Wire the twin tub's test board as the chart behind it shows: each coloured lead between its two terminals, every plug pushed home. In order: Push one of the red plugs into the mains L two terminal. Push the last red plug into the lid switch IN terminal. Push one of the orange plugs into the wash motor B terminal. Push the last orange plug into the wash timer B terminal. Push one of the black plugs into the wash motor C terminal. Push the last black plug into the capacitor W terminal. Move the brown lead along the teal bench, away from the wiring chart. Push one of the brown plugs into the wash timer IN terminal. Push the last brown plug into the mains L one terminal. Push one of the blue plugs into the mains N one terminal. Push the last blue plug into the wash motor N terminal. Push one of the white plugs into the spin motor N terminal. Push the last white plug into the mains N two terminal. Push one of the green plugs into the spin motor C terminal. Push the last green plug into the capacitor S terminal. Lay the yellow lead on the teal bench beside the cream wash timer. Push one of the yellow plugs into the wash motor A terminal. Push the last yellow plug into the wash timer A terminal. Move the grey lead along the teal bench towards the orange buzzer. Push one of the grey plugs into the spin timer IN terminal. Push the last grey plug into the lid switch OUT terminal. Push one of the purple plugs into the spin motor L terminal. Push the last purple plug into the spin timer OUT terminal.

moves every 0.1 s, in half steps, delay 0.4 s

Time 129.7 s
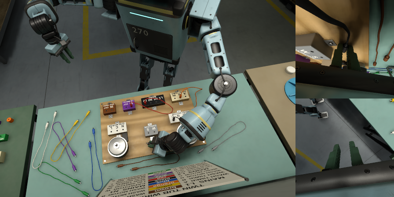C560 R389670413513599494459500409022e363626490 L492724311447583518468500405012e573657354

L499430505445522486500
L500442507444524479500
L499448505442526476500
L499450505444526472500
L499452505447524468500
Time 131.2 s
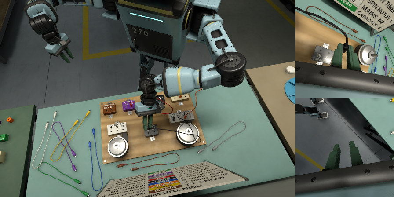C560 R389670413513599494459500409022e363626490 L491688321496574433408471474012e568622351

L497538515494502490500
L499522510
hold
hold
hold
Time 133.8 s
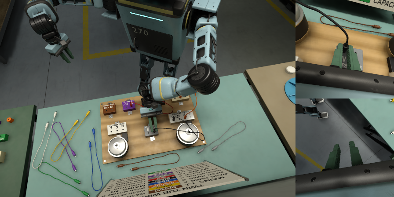C560 R389670413513599494459500409022e363626490 L499714325514553417401502484012e547636351

hold
L500512500
L501502502507500500510
L501502502507500500507
L499496498503500501500
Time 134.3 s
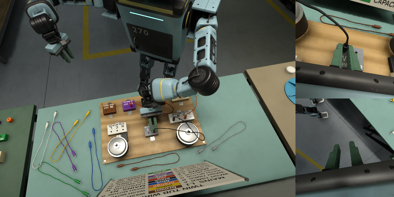C560 R389670413513599494459500409022e363626490 L499715325515552416401501484012e549640351

hold
L500496504
L497482523
L492462542
L492434553
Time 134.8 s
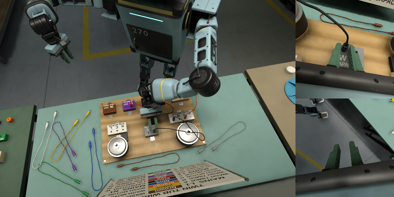C560 R389670413513599494459500409022e363626490 L499715325515555417401502484019e549640351

L500416551501498502504
L509412520502486520500
L519424484506474538500e564462495
L527444463510464550500e580476498
L531462459511458554500
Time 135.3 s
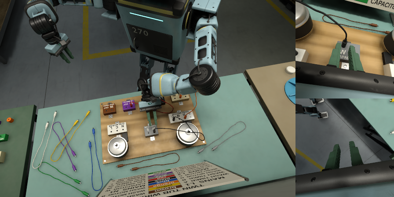C560 R389670413513599494459500409022e363626490 L498707333514555418401501484019e549636351

L530476457511454554500
L530486457511452554500
L530494460512450553500
L530498460513450550500
L528500461512448549500
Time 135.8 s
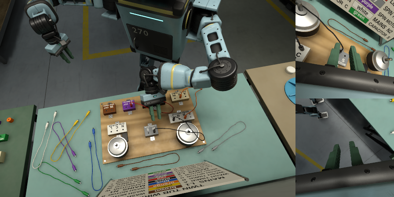C560 R389670413513599494459500409022e363626490 L503689330513564424413471460023e565628350

L527500463513448546500e538510510
L526502464514446543500e533508509
L526502464512444541500e528510509
L528506465513442539500
L527508463515440538500
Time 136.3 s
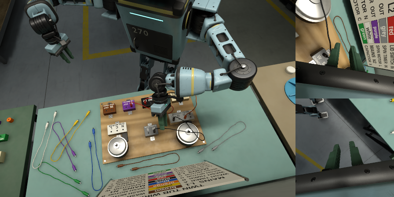C560 R389670413513599494459500409022e363626490 L511687320510578438463445425023e581633353

L526516464516440535500
L527518466515438533500
L525522467515438530500
L522528471516438528500e501514502
L519536473515436526500e497514499
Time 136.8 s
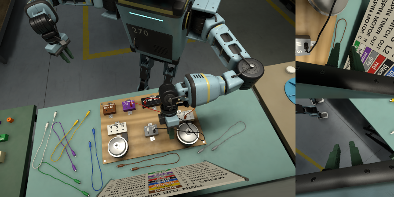C560 R389670413513599494459500409022e363626490 L518688310508588453527453416023e588636355

L518542476516434523500e495518499
L517548478518434522500e490524499
L516550479517436520500
L513552483515442514500
L511552487513452511500
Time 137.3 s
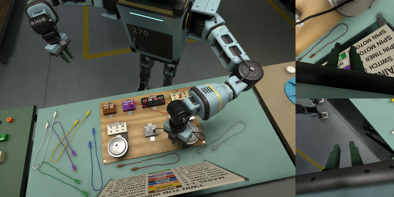C560 R389670413513599494459500409022e363626490 L524695302504595470580479444023e589640356

L510546485508470507500
L509540488504486502500
L506524494
L503508498
hold
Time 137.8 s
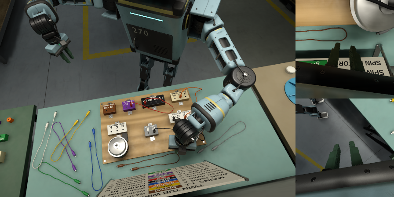C560 R389670413513599494459500409022e363626490 L528708297501599486600499495023e586647355

hold
L501518497500496500500
L501538495500490500500
L501552495500486500500
L501552495500484500500
